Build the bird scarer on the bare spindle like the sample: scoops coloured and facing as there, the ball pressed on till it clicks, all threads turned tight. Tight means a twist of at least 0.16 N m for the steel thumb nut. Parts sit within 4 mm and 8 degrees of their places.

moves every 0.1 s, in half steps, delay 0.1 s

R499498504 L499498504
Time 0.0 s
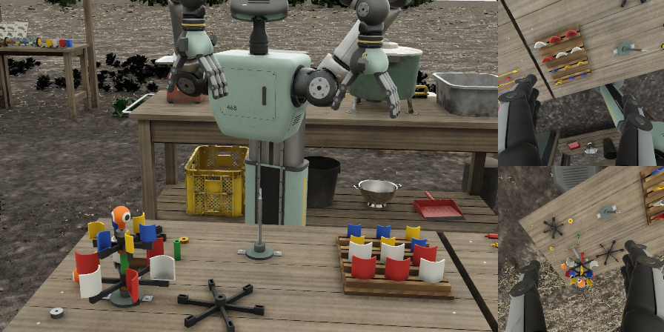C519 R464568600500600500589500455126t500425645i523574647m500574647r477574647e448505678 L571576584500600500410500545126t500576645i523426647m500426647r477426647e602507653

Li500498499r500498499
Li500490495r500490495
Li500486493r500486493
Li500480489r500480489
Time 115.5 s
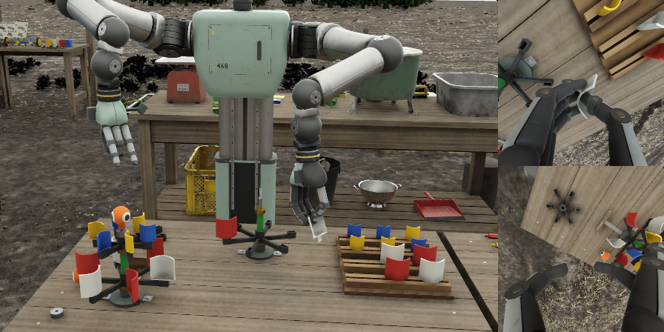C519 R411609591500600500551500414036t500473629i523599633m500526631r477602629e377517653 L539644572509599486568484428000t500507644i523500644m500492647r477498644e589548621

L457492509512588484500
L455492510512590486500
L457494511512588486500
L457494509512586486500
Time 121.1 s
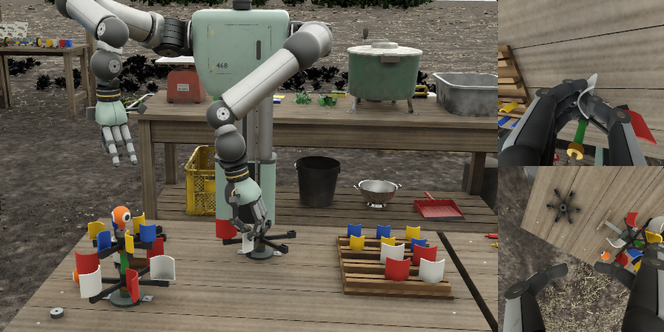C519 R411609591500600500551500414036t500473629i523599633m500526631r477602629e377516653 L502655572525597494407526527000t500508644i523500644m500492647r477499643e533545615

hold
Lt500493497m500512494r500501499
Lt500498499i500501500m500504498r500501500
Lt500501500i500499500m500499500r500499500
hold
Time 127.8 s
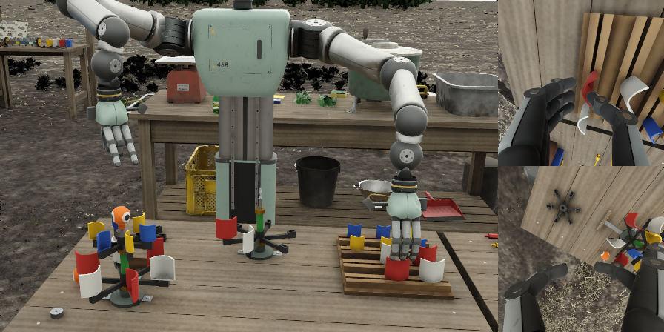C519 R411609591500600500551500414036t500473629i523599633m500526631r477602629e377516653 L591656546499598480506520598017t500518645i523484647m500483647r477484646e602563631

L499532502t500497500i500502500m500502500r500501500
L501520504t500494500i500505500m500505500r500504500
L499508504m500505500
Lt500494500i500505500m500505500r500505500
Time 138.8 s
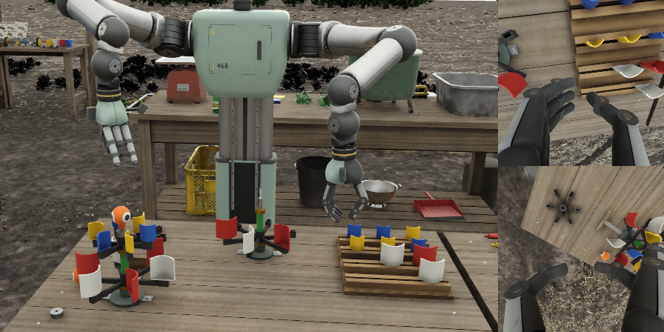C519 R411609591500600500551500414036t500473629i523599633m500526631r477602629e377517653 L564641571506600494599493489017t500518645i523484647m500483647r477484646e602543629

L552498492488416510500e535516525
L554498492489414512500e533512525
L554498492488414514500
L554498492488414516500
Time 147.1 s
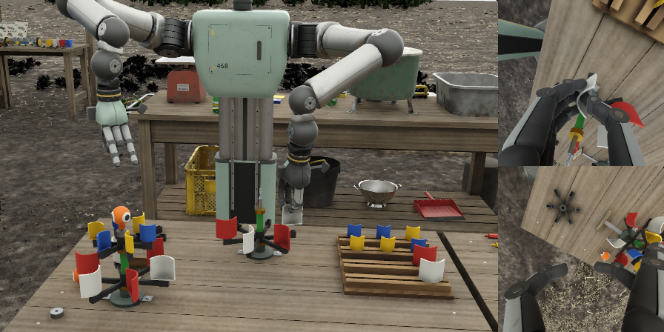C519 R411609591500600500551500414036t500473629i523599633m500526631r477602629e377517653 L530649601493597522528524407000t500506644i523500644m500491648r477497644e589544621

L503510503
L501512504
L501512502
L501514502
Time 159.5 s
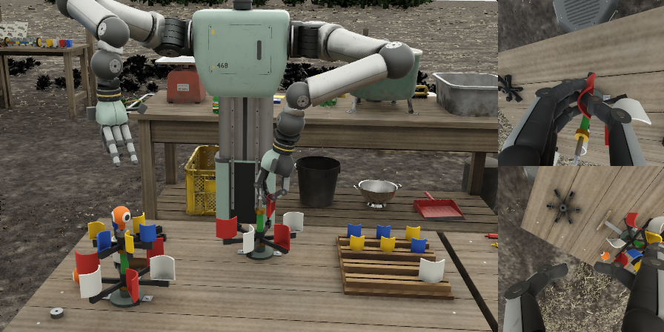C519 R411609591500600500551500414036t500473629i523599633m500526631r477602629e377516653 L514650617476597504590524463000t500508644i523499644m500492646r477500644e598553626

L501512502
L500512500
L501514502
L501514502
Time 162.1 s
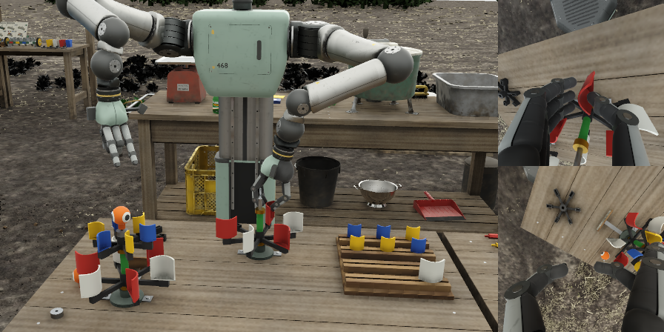C519 R411609591500600500551500414036t500473629i523599633m500526631r477602629e377516653 L514653617476597505590524463017t500518645i523484647m500483646r477484646e598555626

L546438467503476495500
L577464443505458494500
L598488430505448494500
L604496424504444493500
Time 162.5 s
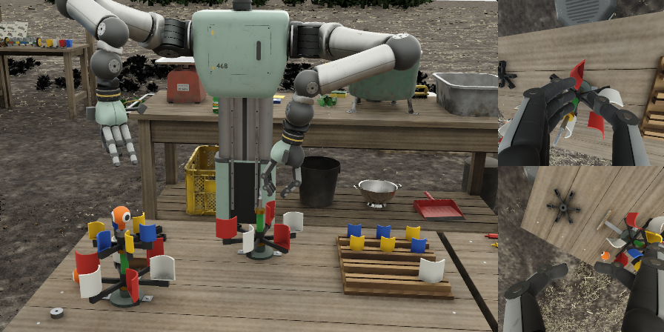C519 R411609591500600500551500414036t500473629i523599633m500526631r477602629e377517653 L523642610478598502596522480017t500518645i523484647m500483646r477484646e605547631

L604500424504444493500e531492526
L600500425502444493500e524494522
L600500425500444494500e520498519
L599500428501444496500e516500512
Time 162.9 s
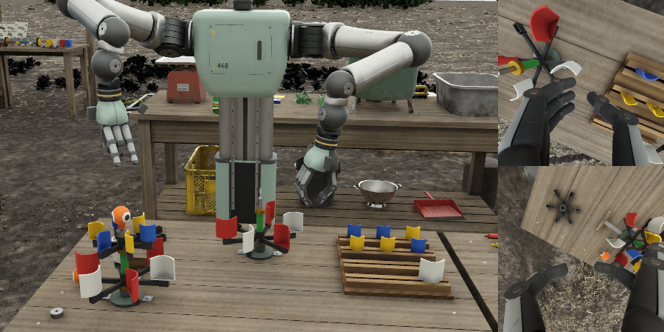C519 R411609591500600500551500414036t500473629i523599633m500526631r477602629e377516653 L546641593483598497596517522017t500518645i523484647m500483646r477484646e613546638

L600498425499444496500
L600498425499444496500
L601500427499444498500
L597500428498446499500
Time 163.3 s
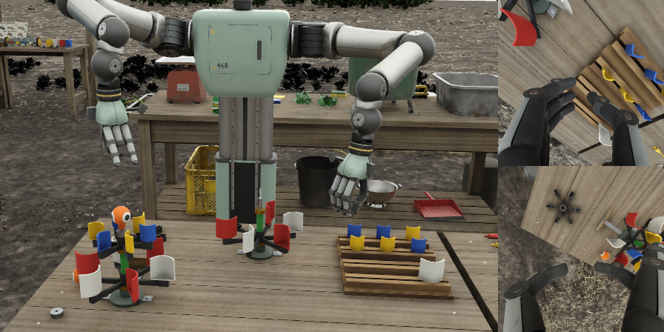C519 R411609591500600500551500414036t500473629i523599633m500526631r477602629e377516653 L570641575488599491576515564017t500518645i523484647m500483646r477484646e616547641

L600498425496444499500
L599496426496444499500e478502477
L599498426494444502500e472502471
L597500426494446502500
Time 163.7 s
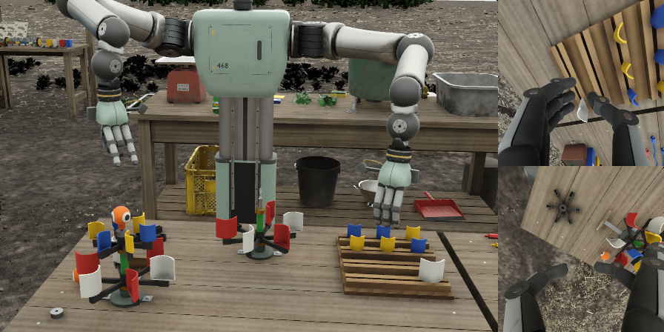C519 R411609591500600500551500414036t500473629i523599633m500526631r477602629e377517653 L590641561492599486548516586017t500518645i523484647m500483646r477484646e614548639

L586522438494452502500
L569552452496460499500
L543562470496474499500
L517552488
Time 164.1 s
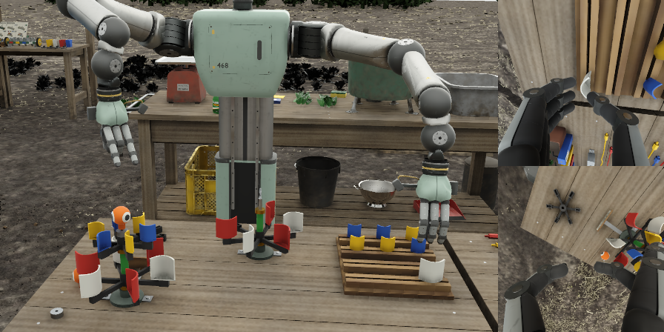C519 R411609591500600500551500414036t500473629i523599633m500526631r477602629e377516653 L609647546497598481514519597017t500518645i523484647m500483646r477484646e605553631

L502530499
hold
hold
L497498505500500500500
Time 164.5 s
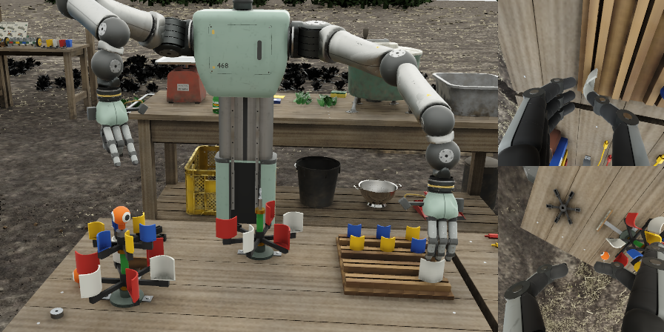C519 R411609591500600500551500414036t500473629i523599633m500526631r477602629e377516653 L611654544498598479509521597017t500518645i523484647m500483646r477484646e601558629

L497498505
hold
hold
hold
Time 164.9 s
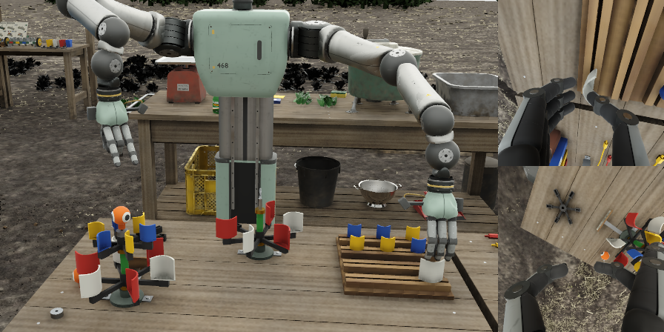C519 R411609591500600500551500414036t500473629i523599633m500526631r477602629e377516653 L611654544498598480509521597017t500518645i523484647m500483646r477484646e601558629

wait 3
L497498505
L495498506
hold
hold
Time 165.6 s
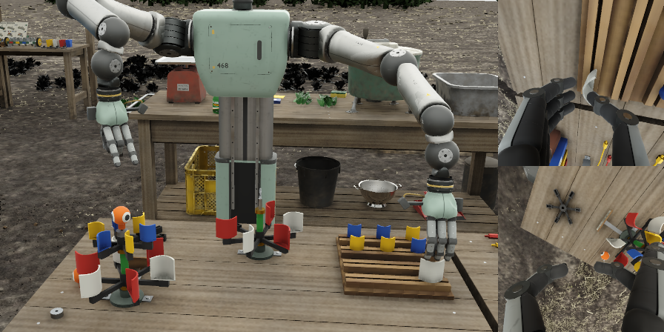C519 R411609591500600500551500414036t500473629i523599633m500526631r477602629e377516653 L611654544498598480509521597017t500518645i523484647m500483646r477484646e602558629

hold
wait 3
L499510502
L497526503
L497534503
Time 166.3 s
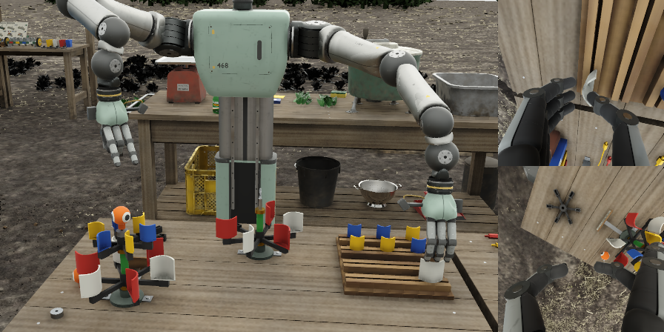C519 R411609591500600500551500414036t500473629i523599633m500526631r477602629e377516653 L611656544498598480509520597017t500518645i523484647m500483646r477484646e601558629

L497530503t500498500i500502500m500501500r500501500
L499518504t500495500i500505500m500505500r500504500
L499506504t500495500
Lt500495500i500505500m500505500r500505500
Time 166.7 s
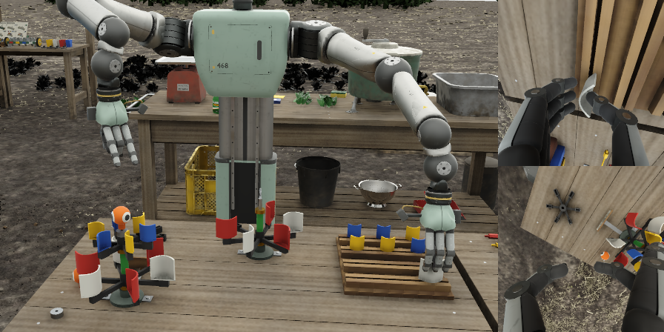C519 R411609591500600500551500414036t500473629i523599633m500526631r477602629e377516653 L611662544498598480509520597011t500515645i523487647m500487647r477486646e598563627

Lt500495500i500505500m500505500r500505500
Lt500495500i500505500m500505500r500505500
Lt500495500i500505500m500505500r500505500
Lt500495500i500505500m500505500r500505500
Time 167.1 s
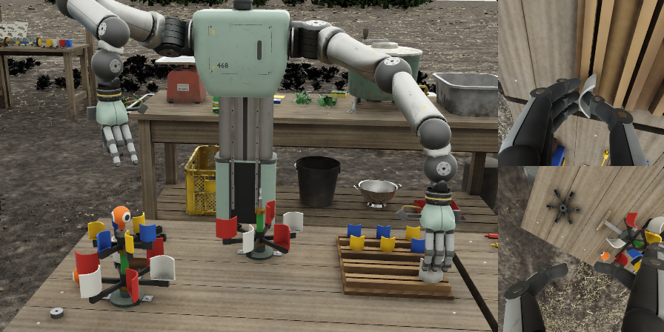C519 R411609591500600500551500414036t500473629i523599633m500526631r477602629e377516653 L611662544498598480509521597002t500511645i523492647m500491647r477492647e598563628

L497496505t500499500i500501500m500501500r500500499
L497484505t500494497i500502499m500504498r500502499
L495468506t500488494i500504497m500508496r500504498
L480456517500502500500t500485491i500506496m500510495r500506497
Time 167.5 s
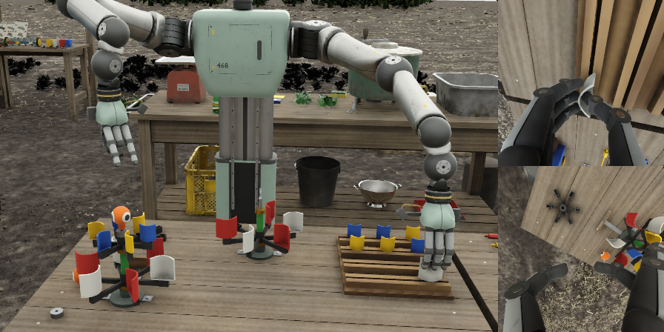C519 R411609591500600500551500414036t500473629i523599633m500526631r477602629e377516653 L610660544498598480509521597000t500509645i523495646m500491647r477494646e598562628

L459450536501506502500t500487493
L434452556501510502500t500487494i500504499m500513495r500504499e558464539
L412454569501512504500e552468540
L402460576504514505500t500488494e538478534
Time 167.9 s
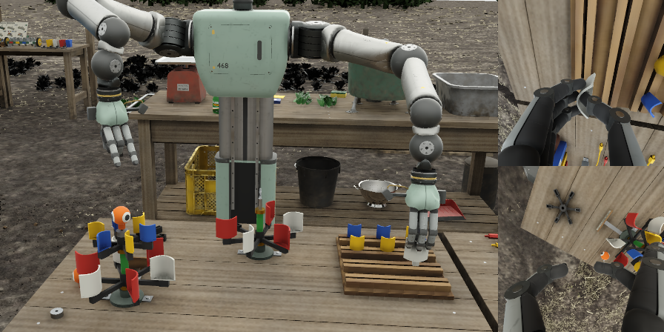C519 R411609591500600500551500414036t500473629i523599633m500526631r477602629e377516653 L600651553496598480514520597000t500506644i523498644m500490647r477498644e610555635

L398462577504516505500i500504498m500514494e527482525
L400466575503516503500
L400464575501514504500
L401462579501514504500
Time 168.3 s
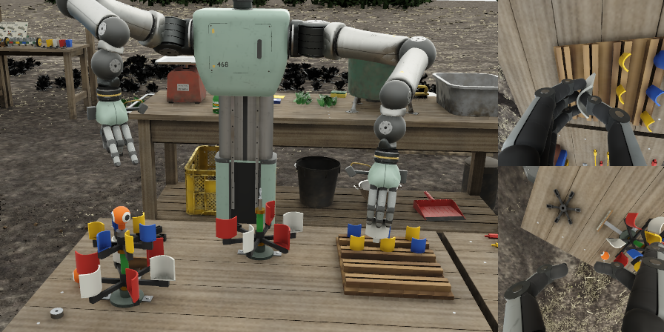C519 R411609591500600500551500414036t500473629i523599633m500526631r477602629e377516653 L578643569492598482524519595000t500506644i523499644m500491647r477498645e618550643

L402460576501514504500
L404460576503514503500
Re505502496 L404460576503514503500e487486485
L401460574501514504500t500488494i500503499m500514494r500503498e480484475
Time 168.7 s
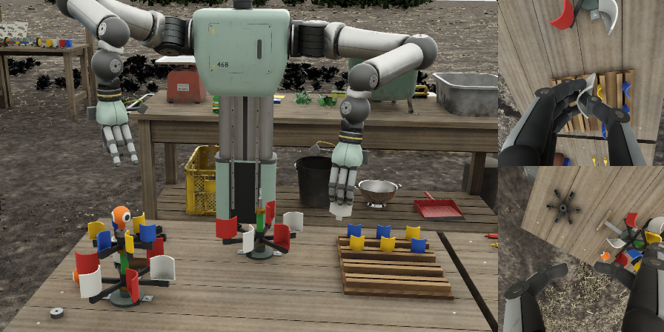C519 R411609591500600500551500414036t500473629i523599633m500526631r477602629e377516653 L558635585488598484534519592000t500506644i523499644m500491647r477498645e619549644

L396462572501516502500e470484465
L390468565500518500500e451482450
L385476561500522500500e436472440
L381482549498524499500e419476433
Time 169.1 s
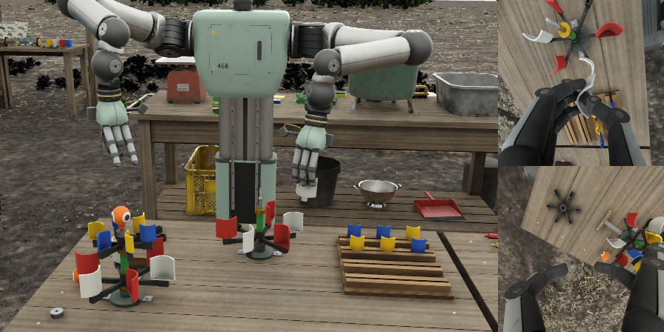C519 R411609591500600500551500414036t500473629i523599633m500526631r477602629e377516653 L535628599486598485545520587000t500506644i523498645m500491647r477499644e613545638

L379492541498528499500e399472431
L376508534497532497500e387474432
L380524526497532497500e381494440
L399552518497526497500e396526455
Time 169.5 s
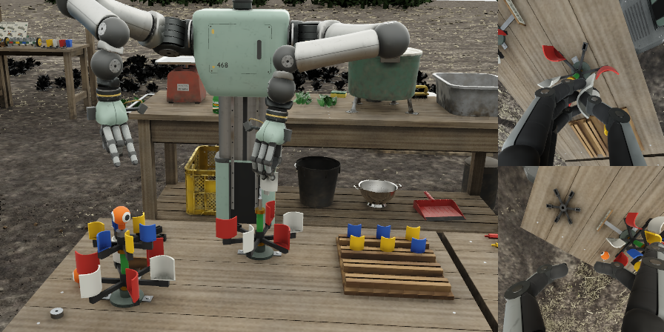C519 R411609591500600500551500414036t500473629i523599633m500526631r477602629e377516653 L506629607485598486565520573000t500506644i523498645m500491647r477499644e586539620

L427574514498520499500e417546469
L459572510498512501500
L485554505
L501536504
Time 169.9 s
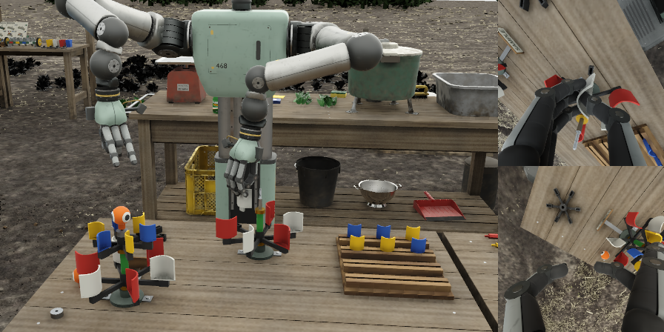C519 R411609591500600500551500414036t500473629i523599633m500526631r477602629e377516653 L495642609485598486572520566000t500506644i523498645m500491647r477499644e574546616

L505518503t500489495i500504498m500515493e503528503
L502510501
L502508501
hold
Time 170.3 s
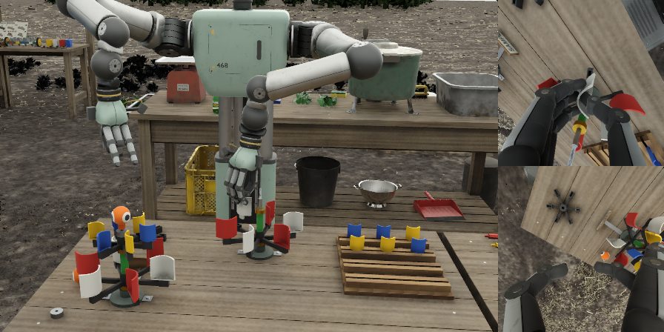C519 R411609591500600500551500414036t500473629i523599633m500526631r477602629e377516653 L495647609485598486572521566000t500507644i523499644m500491647r477499644e574552616

hold
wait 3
L502500501
L504500501
hold
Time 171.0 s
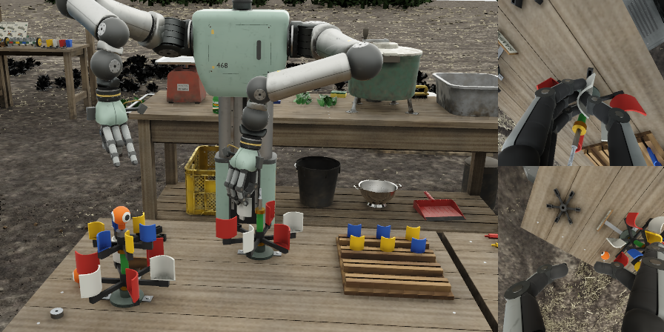C519 R411609591500600500551500414036t500473629i523599633m500526631r477602629e377516653 L495648608485598486572521566000t500507644i523499644m500491647r477499644e575552616

L502498501
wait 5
L499500504498502501500
L494504508
L491506511498504501500
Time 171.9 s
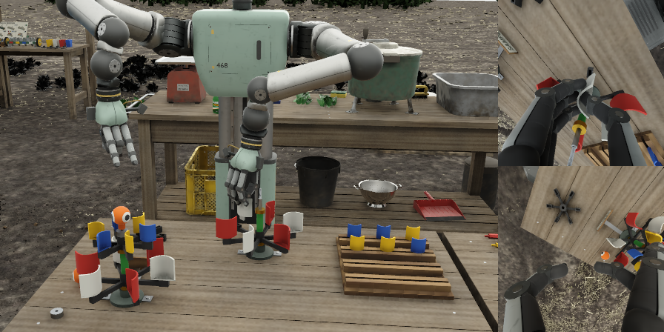C519 R411609591500600500551500414036t500473629i523599633m500526631r477602629e377516653 L495648609484598486573521565000t500507644i523499644m500491647r477499644e574553616

L488508514496506501500
L489508512
L493506511498502501500
L497506505498502501500
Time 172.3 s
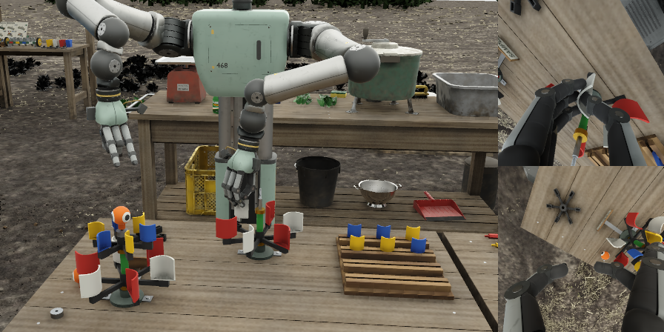C519 R411609591500600500551500414036t500473629i523599633m500526631r477602629e377516653 L493650611484597485574522563000t500507644i523499644m500491647r477499644e573554616

L501510502
L502512501
L501512504
L501514504
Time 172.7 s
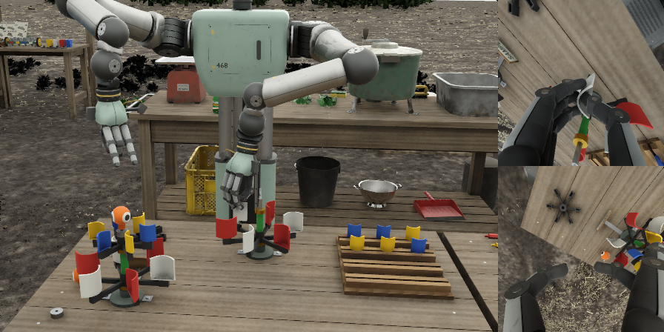C519 R411609591500600500551500414036t500473629i523599633m500526631r477602629e377516653 L492652611483597484575523562000t500507644i523499644m500491647r477499644e572555616

L502514501
L502512501
L502508501
L501504502t500490495i500504498m500516493
